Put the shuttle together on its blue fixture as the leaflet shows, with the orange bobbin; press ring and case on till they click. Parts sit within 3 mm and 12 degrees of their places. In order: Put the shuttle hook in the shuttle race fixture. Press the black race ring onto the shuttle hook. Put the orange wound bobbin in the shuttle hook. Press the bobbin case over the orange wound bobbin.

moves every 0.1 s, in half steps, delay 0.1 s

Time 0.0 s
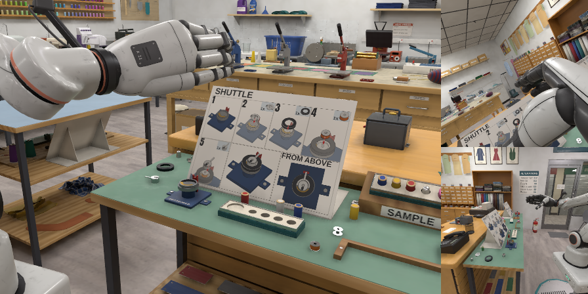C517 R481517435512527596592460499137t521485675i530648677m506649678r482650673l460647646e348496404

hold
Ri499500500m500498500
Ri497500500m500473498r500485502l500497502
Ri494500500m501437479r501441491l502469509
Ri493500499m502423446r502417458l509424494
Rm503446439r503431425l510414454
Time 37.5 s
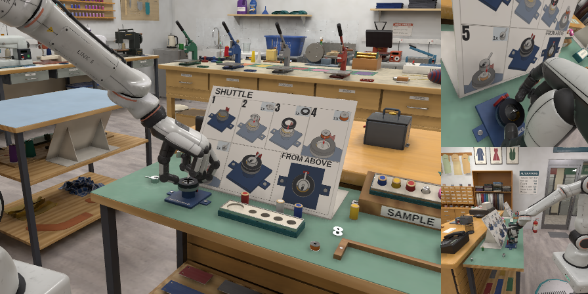C517 R479601483498600505600501509028t521533657i524600658m509564589r485561580l469560572e399483398

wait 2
R500492498t502512496i502488495
R500494498t500500499i500500499l500500501
Rt500499502i500501502l500500501
R500494500t497498504i499502504l501500500
R500492498t501497506i499503506l501500499
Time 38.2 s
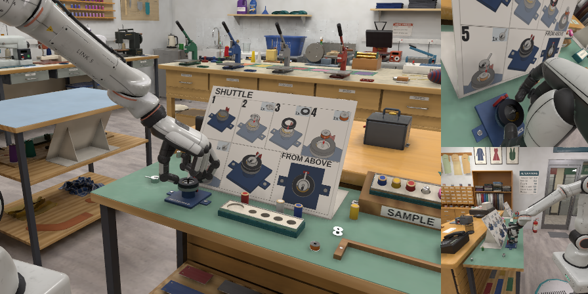C517 R480600483499600505600501509028t521533658i524600658m509564589r485561580l468560573e399482397

R498490498t499497504i498503505m500498506r500497504l501498503
R498476498t500497502i499503503m500499508r500498504
R501462494502500498500m500500508r500497509l501497508
R507456479507506491500t500498500m500500508r500500506l501499505
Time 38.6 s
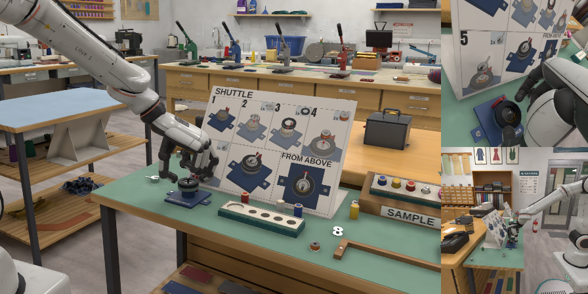C517 R480597483499600505600500509033t520529664i522604665m509562595r485559583l469558575e398482396

R514460459514510484500t501499500i499501500m500499507r500499504
R517472450519514480500t501499500m500499506r500500503l500500502
R519484450519520480500r500500503l500500502
R522492455521524479500r500500503l500500502
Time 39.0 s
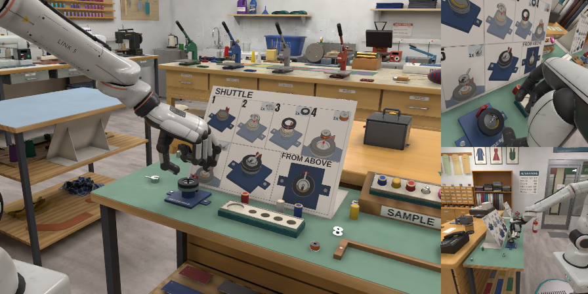C517 R483589477510598514599490502035t521527664i521606665m509562604r486558589l469557580e391482385

R524494459521528481500r500500503l501500502
R521498463519528482500r500499502l501500502
R523498463516528484500
R527498463515530490500l501499501
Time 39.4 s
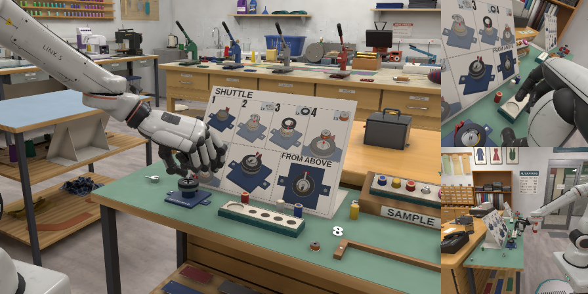C517 R488587468528593526595477480036t521527664i521606665m509562605r486558593l469556583e388483380

R533498462515534496500
R538498461512536502500
R540496461510536503500
R541496463507536505500
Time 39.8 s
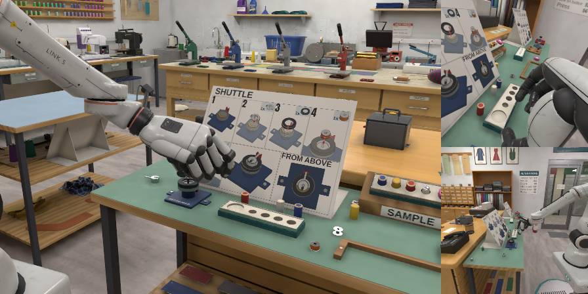C517 R496586460537588528587477456036t521527664i521606665m509562605r486557594l470555584e389482383

R541498463507536505500
R543498463509536505500
R545498466511536506500
R545498468509536505500
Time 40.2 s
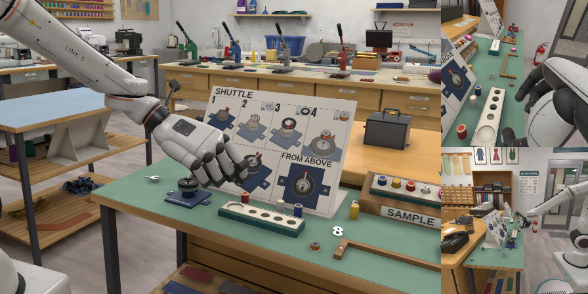C517 R505585451541588524572485433036t521527664i521606665m509562605r486557594l470555584e393482388

R545498468509536505500
R546498470512534504500
R546498470512534504500
R546500472512534504500
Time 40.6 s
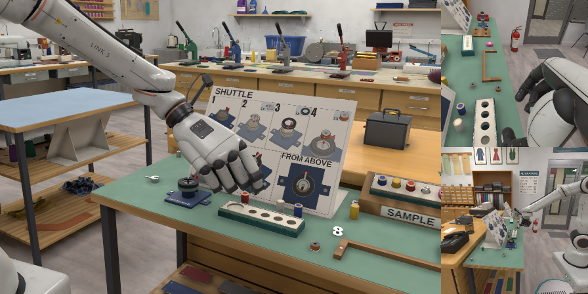C517 R515585444543588521552495415036t521527664i521606665m509562605r486557594l470555584e400482395

R548502472512534504500
R546504474512534504500
R548504474512534502500
R550506476514532502500
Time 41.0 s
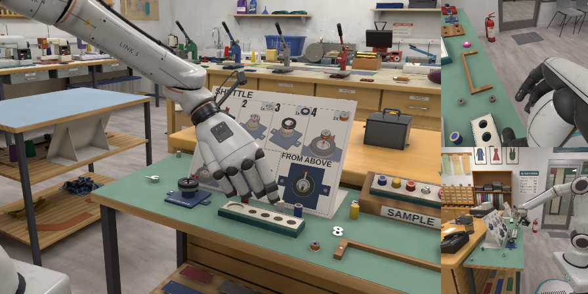C517 R526585438545588517528505404036t521527664i521606665m509562605r486557594l470555584e409484401

R549510478511532506500
R545510482504528515500
R540510487497524522500
R536512489492520527500
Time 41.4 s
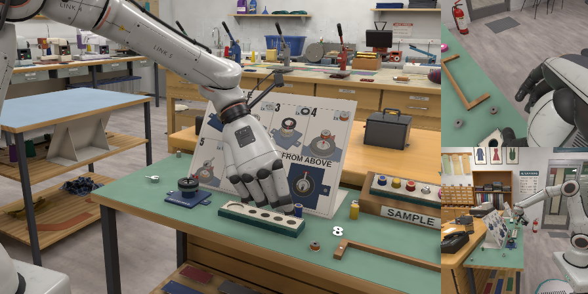C517 R536588433543589513504513401036t521527664i521606665m509562605r486557594l470555584e422488407

R533514492490514531500
R531518494488512533500
R529524496488510531500
R525528497488508531500
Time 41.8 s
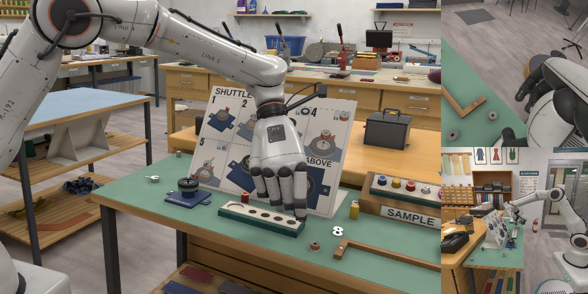C517 R543591430522598502488504401036t521527664i521606665m509562605r486557594l470555584e440499414

R518532498486506530500
R510536499489504521500
R506534501494502511500
R500518498497500504500
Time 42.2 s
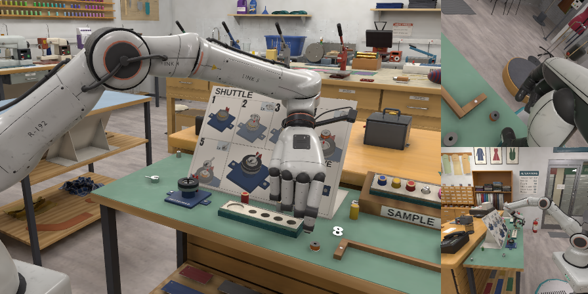C517 R546599430501600493483493402036t521527664i521606665m509562605r486557594l470555584e456516421

hold
hold
R498498500500500500500
hold
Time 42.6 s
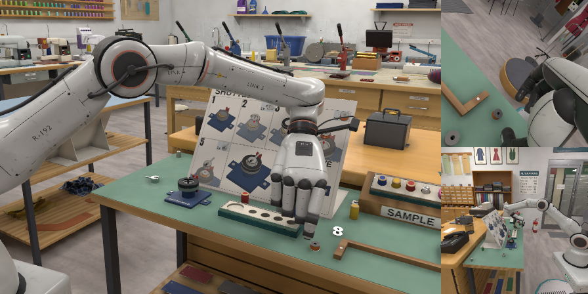C517 R546601429499600491483491402036t521527664i521606665m509562605r486557594l470555584e458518422

hold
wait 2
R496496499
hold
R496496499
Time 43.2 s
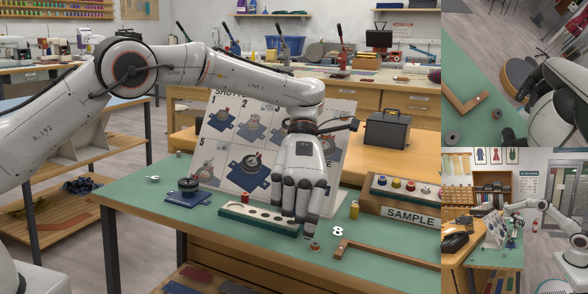C517 R546601430498600491483491402036t521527664i521606665m509562605r486557594l470555584e458518422

hold
hold
R500502498500494500500t502505491i502495491
R503506496500490500500t503511491i503489492
R505506497500488500500t502511493i502489494
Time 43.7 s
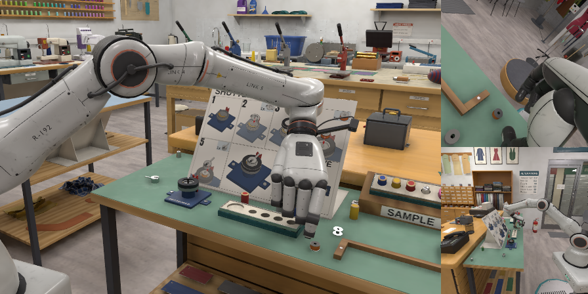C517 R547602429498600491486491401030t522531659i523602660m509562605r486557594l470555584e457518422

R505504495500488498500t499499502i500501500
R505506495500490498500t500505497i501494496m500500497r500500497l500500498
R505506495500490500500t500497499i500497500m500500501r501500500l500500501
R505506495500488500500t501504498i500496500m500500501r500500501l500500501
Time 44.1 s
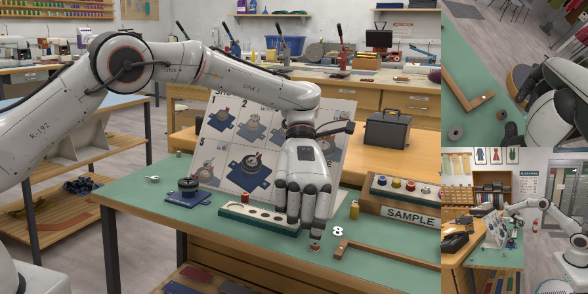C517 R548604429499600491494491401020t523537655i524594655m509562604r486557592l470555583e456516421

R505506495500490498500t501506499i500497500m500500501r500500501l501500500
R503516496500494498500t502515496i502489495m500500496r500500496l501501497
R503526496t500499500i500499500m500500501r500500501l501500500
R502526498t500497502i500503502m500500502r500500502l500500502
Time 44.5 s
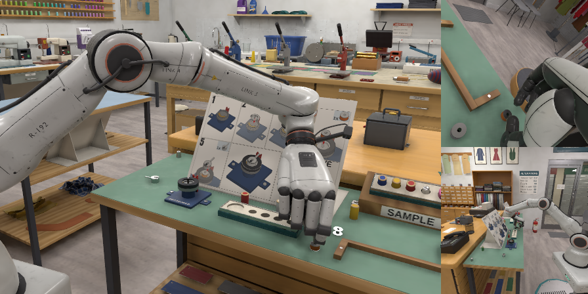C517 R549607428500600491500491400006t525547652i525587654m509561602r486557591l470556582e456515421

R498522498i499506503
R496518499t500499501
R498514500
hold
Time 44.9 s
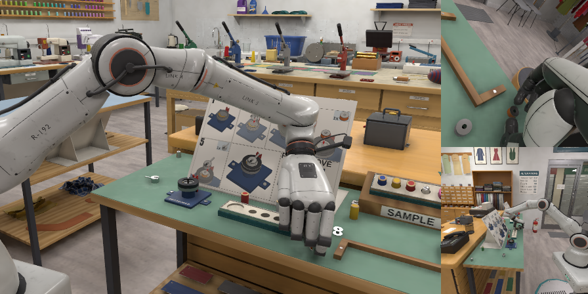C517 R550612428500600491500491400015t524541655i525592657m509562605r486557594l470556585e457517421

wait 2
R498498498t500505501i500495500
R498496498
R498496498i500495500
Rt501502500i501494500
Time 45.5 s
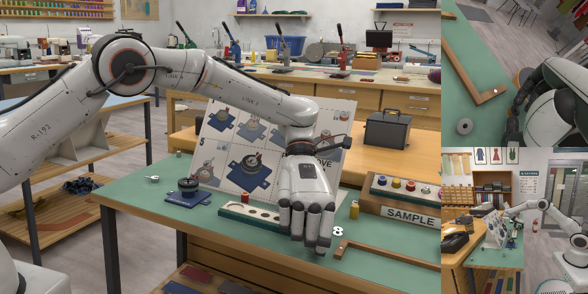C517 R550612428500600491500491400009t524545655i525589657m509561605r486557594l470556585e457517421

Rt501502500i501494500
Rt500502500i501494500
Rt500500499i500498499r500500499l500500499
Rt500502498i500496497m500500497r500500497l500500497
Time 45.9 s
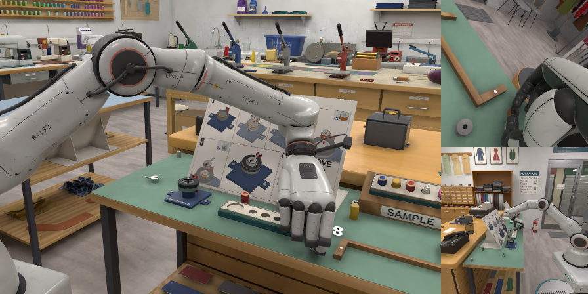C517 R550612427500600491500491400005t525547655i526584658m509561605r486557594l470556585e457517421

Rt501506497i501494496m500499495r500500496l501500496
R496496499t501507497r500500496l501501496
R496488499t501508497i501493497m500500495r500500496l501501496
R498480500m500500495r500500496l501501496
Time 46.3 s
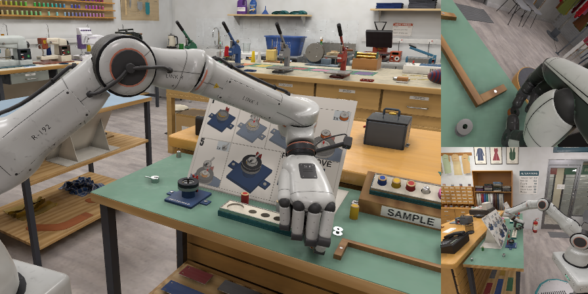C517 R550612428500600491500491400004t524547654i526583656m509561601r486557590l470556581e457517421

R498468498r500501496l501501497
R498462498m500500496r500501496l500501497
R498472500m500500496r500501496l500501497
R496488499
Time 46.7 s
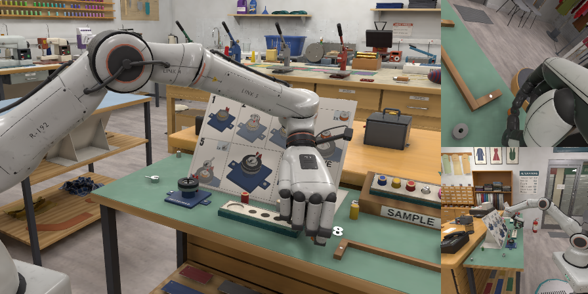C517 R550606427500600491500491400003t524547654i526583656m509561596r486558585l470557577e456515421

Rm500501497r499501497l500501497
hold
R498496500m500502498r499502498
R496482499502500498500
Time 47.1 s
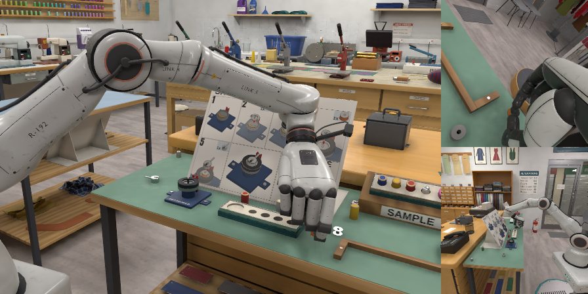C517 R550605428500600491500491400004t524547654i526583656m509562591r486558581l469559573e456515420

R492464501503498492500m500502498r500502498l500501499
R481450504508496483500
R470448510513494476500
R460452515514492472500
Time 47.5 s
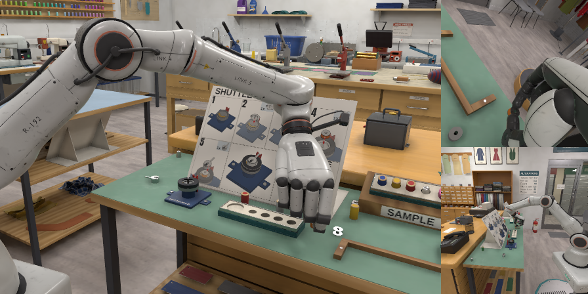C517 R549599428507600495501494400005t524547654i526583656m509564589r486560579l469560572e450508418

R453460520514490472500
R446468525514488472500
R439474530512486473500
R428480543508482485500
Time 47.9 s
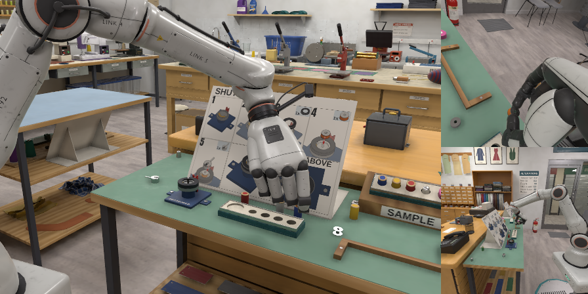C517 R541590434528596507509504400005t524547654i526583656m509564589r486561579l469560572e431493411

R422484552503480496500
R422488554498480502500
R420492556498478502500
R422496556498478502500
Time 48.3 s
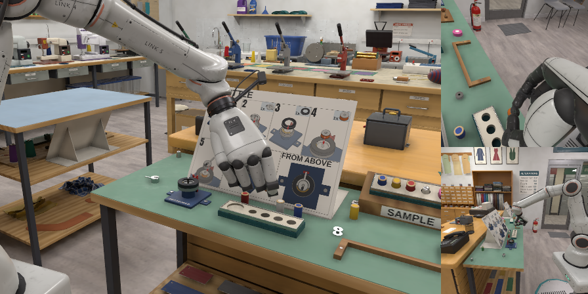C517 R524587445534593514524506403005t524547654i526583656m509564589r486561579l469560572e416486407

R421498558497478504500
R421500560499478504500
R423502558499478504500
R425502559497478506500
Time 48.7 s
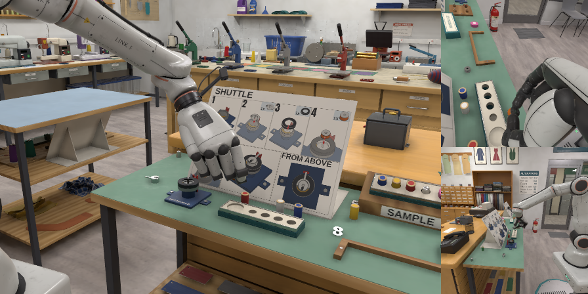C517 R507586458532593518540504408005t524547654i526583656m509564589r486561579l469560572e407484404

R427504561495480509500
R440504554488484515500
R451504550479488519500
R457508549475490523500
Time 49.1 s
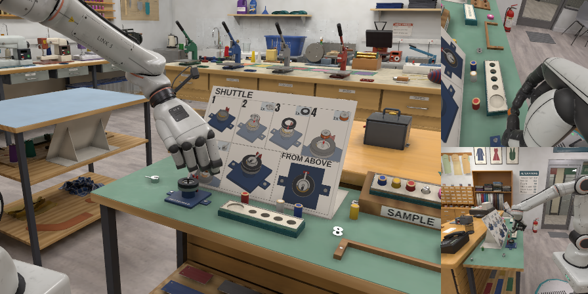C517 R492587471524596517552502415005t524548654i526583656m509564589r486561579l469560572e404484406

R457512549473492523500
R462518543475496521500
R469524536480498515500
R481530524488500511500
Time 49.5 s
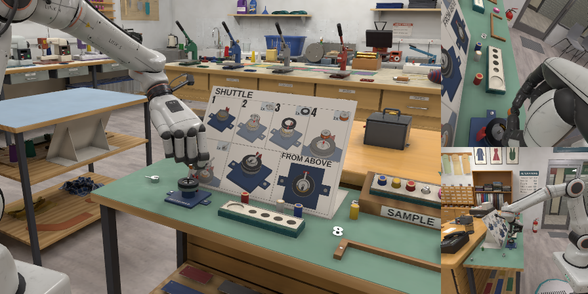C517 R482590480509600498557493418005t524548654i526583656m509564589r486561579l469560572e409489420

R490530511495500505500
R498518502
hold
hold
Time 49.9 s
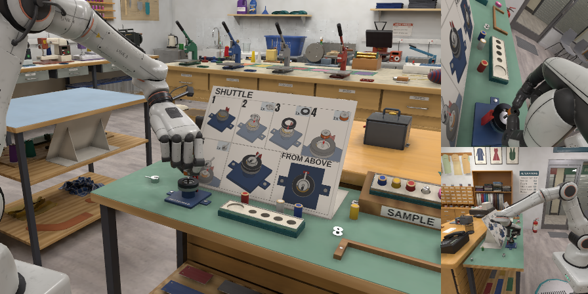C517 R479595483505600492557491419005t524548654i526583656m509564589r486561579l469560572e412492427

hold
hold
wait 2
R500500498
hold
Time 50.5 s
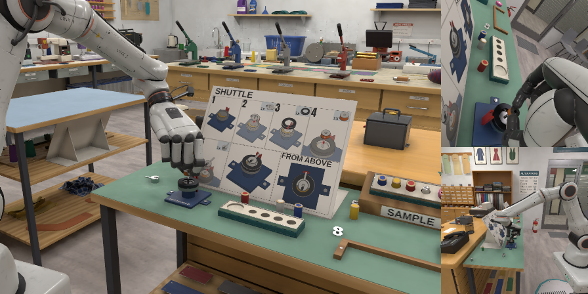C517 R479595483505600493558491419005t524548654i526583656m509564589r486561579l469560572e412492426

hold
R500498498
hold
R500500498
R502506498
R502508498
R500508498
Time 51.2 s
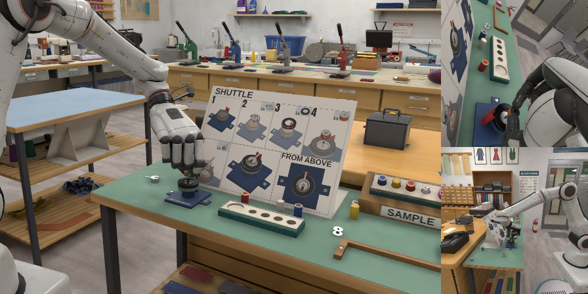C517 R479596483504600493558491419005t524548654i526583656m509564589r486561579l469560572e412492427

R498506498
R500504498
R500502498
hold
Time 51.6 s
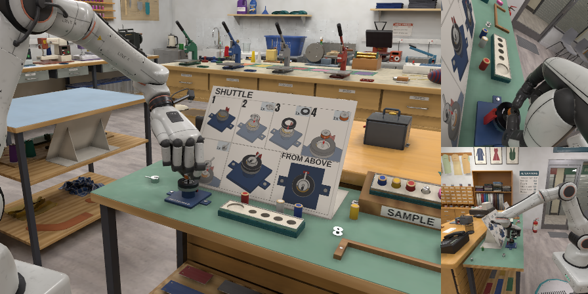C517 R479598483505600492558491419005t524548654i526583656m509564589r486561579l469560572e412493427

Rt502508497i501494498
hold
hold
R500502500
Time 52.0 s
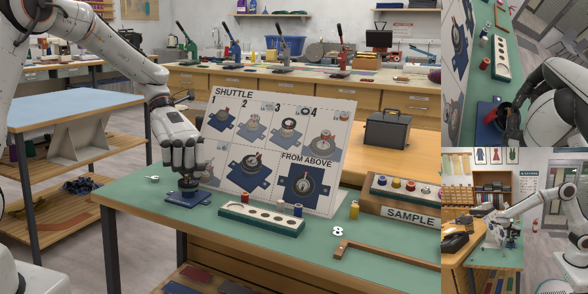C517 R479598483504600493557491419005t525548654i525583657m509564589r486561579l469560572e412493427

R500506500
R498506498
R498506498
R500502498
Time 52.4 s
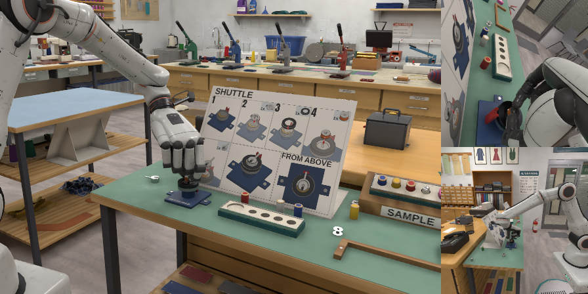C517 R479599483504600492557491419005t525548654i525583657m509564589r486561579l469560572e413493428

hold
hold
hold
Rt501504499i501497499
R498496498t500501500i500499500
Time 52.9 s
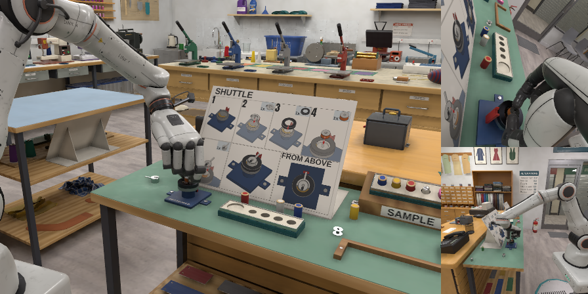C517 R479600483504600493558491419005t525548654i525583657m509564589r486561579l469560572e413493428

Rt500499500i500501500
R500496498t500498500i500502500
R500494498t500498499i500502499
R500490498t500497499i499503499
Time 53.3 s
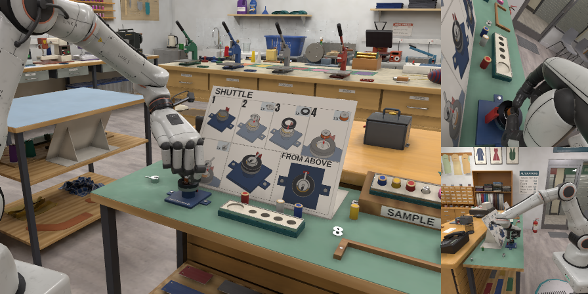C517 R479599483505600493558491419007t525546655i525585657m509564589r486561579l469560572e413493428

R498476498t500492500i499509499m500498506r500500504l501498505
R494462497502498498500i499509500m500497510r500498505l500499505
R484460496513492492500t499496501m500497511r500497510l501497508
R475468493522486487500m500500509l500499505
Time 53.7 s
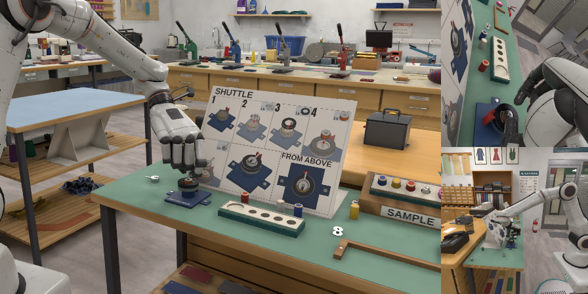C517 R479595484505600493558492419017t525539654i524593656m509562595r486560583l469558576e411492426

R469478492524480485500m500501506r500500505l500499502
R470486496522476485500r500500503l500500502
R474490498518474484500m500500502r500500503l501500502
R476490499516474484500
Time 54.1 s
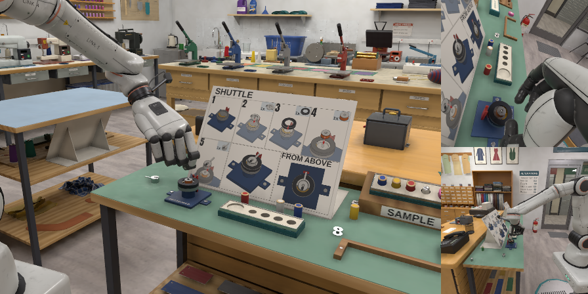C517 R473590484516598512569498427019t524538655i524595656m509562604r486558591l469557580e402485409

R476492501517472482500r500500502l501500502
R475494503517470482500l500499502
R475494503512470484500
R475494507508470485500l500499501
